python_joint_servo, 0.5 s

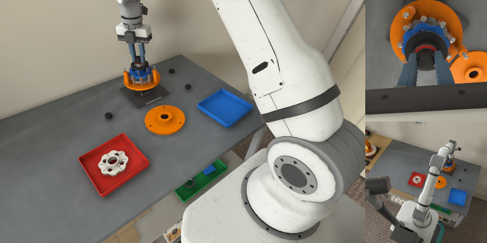R joints 1 44 76 0 61 49, 705 -13 162, 0 0 -100, -77 -64 0, 24. Torso joints 481. Base. Camera 44 282 541, 55 -43 -72, -61 -80 0
arm.servo_j([0.020, 0.764, 1.320, 0.000, 1.057, 0.861])
arm.gripper.move(0.024)
torso.move(0.481)
base.move(0.000, 0.000, 0.000)

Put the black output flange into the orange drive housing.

arm.servo_j([0.021, 0.776, 1.332, 0.000, 1.034, 0.860])
arm.gripper.move(0.015)
